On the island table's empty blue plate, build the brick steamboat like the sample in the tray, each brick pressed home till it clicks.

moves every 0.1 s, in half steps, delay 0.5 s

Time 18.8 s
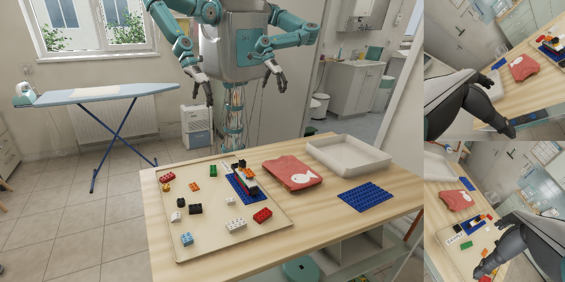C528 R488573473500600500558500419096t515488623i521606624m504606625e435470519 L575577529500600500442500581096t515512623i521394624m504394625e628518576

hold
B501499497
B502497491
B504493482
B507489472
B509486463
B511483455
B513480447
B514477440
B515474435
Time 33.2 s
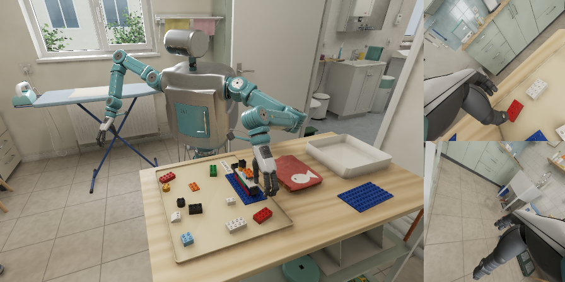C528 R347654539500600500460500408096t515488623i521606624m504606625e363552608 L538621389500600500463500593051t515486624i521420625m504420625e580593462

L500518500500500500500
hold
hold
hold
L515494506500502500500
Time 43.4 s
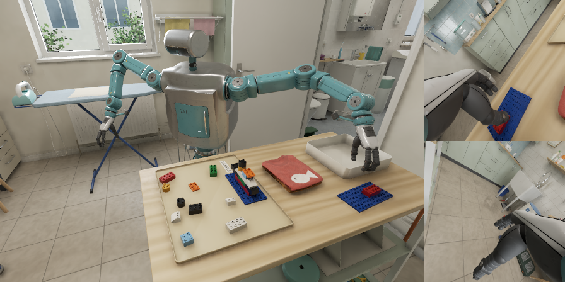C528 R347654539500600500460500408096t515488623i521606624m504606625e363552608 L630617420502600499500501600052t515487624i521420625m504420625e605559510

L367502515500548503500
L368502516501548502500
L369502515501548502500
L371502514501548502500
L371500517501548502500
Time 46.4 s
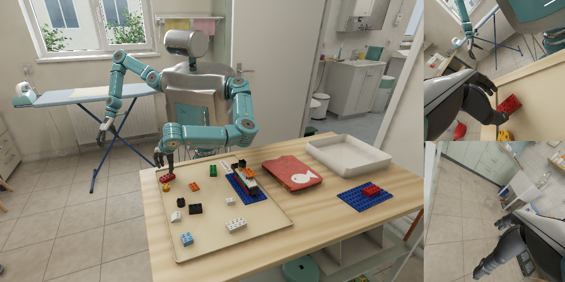C528 R347654539500600500460500408096t515488623i521606624m504606625e363552608 L449638442501600500570500429052t515487624i521420625m504420625e529598445

L500528500i500505500m500505500
L500532500t500495500m500505500
L500526500t500496500i500504500m500505500
Lt500496500i500504500m500505500
L500504500t500496500i500504500m500505500
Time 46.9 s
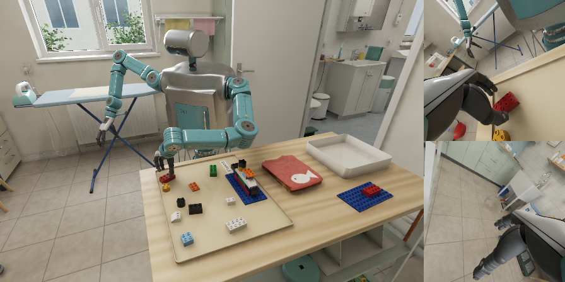C528 R347654539500600500460500408096t515488623i521606624m504606625e363552608 L449641442500600500570500429052t515487624i521420625m504420625e530600446

Lt500496500i500504500m500505500
Lt499496500i500504500m500505500
Lt499496500i500504500m500505500
Lt500496500i500504500m500505500
Lt500501500i500504500m501500500
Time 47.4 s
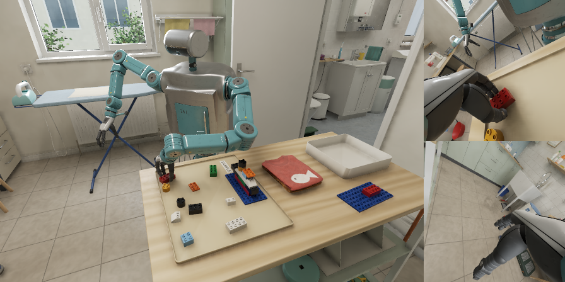C528 R347654539500600500460500408096t515488623i521606624m504606625e363552608 L449647442500600500570500429038t516480624i521426625m504427625e530603447

Lt500498499i500499500m500501499
Lt501487497i500505498m500505498
L500490500t502475493i500512496m500508497
L500472500t503470490i499518494m501511496
L503448500500496500500t502471490
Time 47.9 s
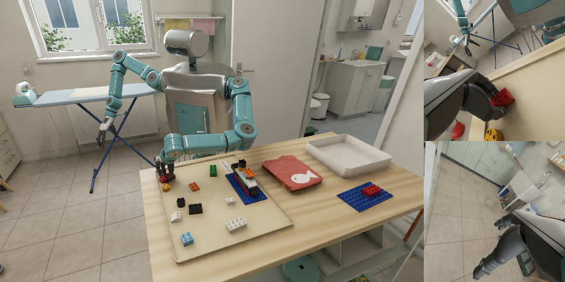C528 R347654539500600500460500408096t515488623i521606624m504606625e363552608 L449647442500600500570500429029t515477625i521432625m504433626e530603447

L507426499500494500500m500512496e514464488
L523410496500482500500e537456488
L546400493500466500500
L575412487500456500500
L600434482501452502500
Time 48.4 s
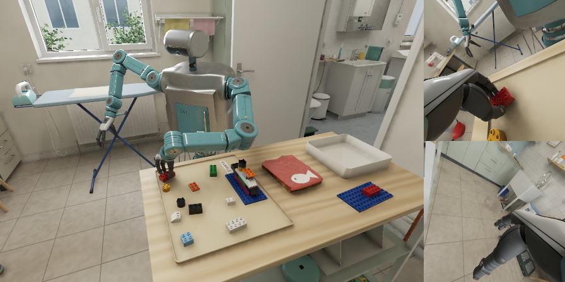C528 R347654539500600500460500408096t515488623i521606624m504606625e363552608 L449643442500600500570500429025t516474624i521433625m504433625e530602446

L617460481501450502500
L625480479502448499500
L628494479502450499500e633472563
L628500479502450499500
L630500478500450500500
